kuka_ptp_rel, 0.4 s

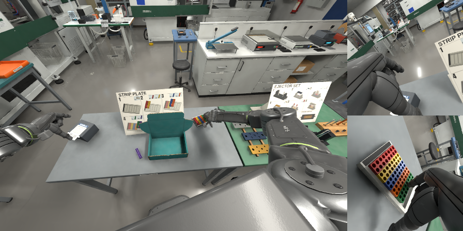R joints 55 55 -97 71 28 -31 53, 534 -438 30, -5 -32 -94, 100 4 -7, 60, tips 13 -11 103, 12 89 104, 6 36 62, -8 34 55, -18 33 50. L joints 114 82 -122 131 40 -44 78, 498 275 354, 29 -22 -93, -96 -7 -29, 59, tips 13 10 103, 13 -86 105, 5 -36 62, -9 -34 56, -18 -33 50. Torso joints 909. Base. Head -19 50. Camera 125 -25 724, 61 -21 -77, -33 -95 0

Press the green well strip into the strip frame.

R: PTP_REL {A1 0.72, A2 1.44, A3 0.50, A4 2.35, A5 0.56, A6 -1.29, A7 -0.82}
R: GRIP(60.2)
R: SET_index({index_x -2.0, index_y 0.6, index_z 0.1})
L: PTP_REL {A1 0.02, A2 0.13, A3 0.02, A4 0.26, A5 -0.13, A6 -0.15, A7 0.08}
L: GRIP(58.6)
SET_base({forward 0.3, left -0.3, turn_left -0.01})
